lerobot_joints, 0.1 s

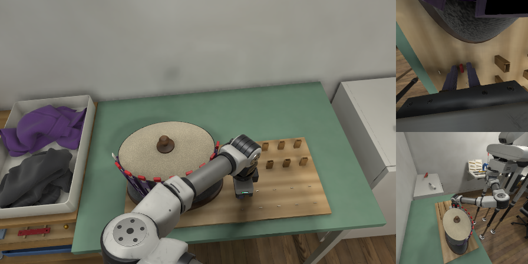R joints -67 93 109 116 96 72 40, 658 79 28, 0 0 -100, 100 0 0, 22. Torso joints 681. Base. Camera 258 189 868, 61 0 -79, -7 -100 -6
{"j1.pos": -67.0, "j2.pos": 92.8, "j3.pos": 109.0, "j4.pos": 116.5, "j5.pos": 96.2, "j6.pos": 71.5, "j7.pos": 40.2, "grip.pos": 20, "t1.pos": 681.3, "forward.pos": 0.0, "left.pos": 0.0, "turn_left.pos": 0.0}

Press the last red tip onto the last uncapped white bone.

{"j1.pos": -67.0, "j2.pos": 92.8, "j3.pos": 109.0, "j4.pos": 116.5, "j5.pos": 96.2, "j6.pos": 71.5, "j7.pos": 40.1, "grip.pos": 0, "t1.pos": 681.3, "forward.pos": 0.0, "left.pos": 0.0, "turn_left.pos": 0.0}
